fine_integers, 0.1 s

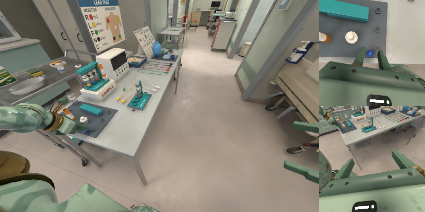R 416 -215 257, 36 82 -44, 93 -32 17, 110. L 319 491 55, 49 -2 -87, -6 -100 -1, 36. Base. Camera 186 32 492, 66 28 -70, 39 -92 0
41577,-21491,25680,-18192,-14429,-12759,11000,31885,49066,5511,30287,-858,7972,3580,0,0,0

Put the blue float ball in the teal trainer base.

41590,-21472,25673,-18191,-14429,-12764,11000,31876,49162,3469,30297,-849,7979,3580,12,-25,-1
